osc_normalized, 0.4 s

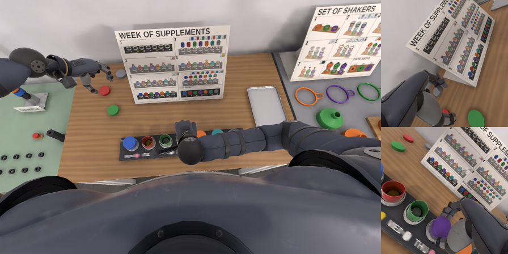R 304 9 54, 0 0 -100, 100 9 0, 42, tips 15 17 124, 24 74 125, 6 75 125, -10 43 56, -22 42 51. L 520 300 153, 0 0 -100, -77 64 0, 58, tips 15 -10 124, 24 -83 126, 6 -83 125, -10 -40 66, -21 -39 60. Base. Head -6 69. Camera 105 -5 674, 36 -4 -93, -10 -100 0

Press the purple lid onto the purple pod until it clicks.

[0.000, -0.002, -0.039, 0.000, 0.000, 0.000, 0.42, 0.000, 0.000, 0.000, 0.000, 0.000, 0.000, 0.006, 0.003, 0.005, 0.000, 0.000, 0.000, 0.000, 0.000, 0.000, 0.000, 0.000, 0.000, 0.000, 0.000, 0.000, -0.21, 0.000, 0.000, 0.000, 0.000, 0.000, 0.000, 0.000, 0.000, 0.000, 0.000, 0.000, 0.000, 0.000, 0.000, 0.000, 0.000, 0.000, 0.000, 0.000, 0.000]
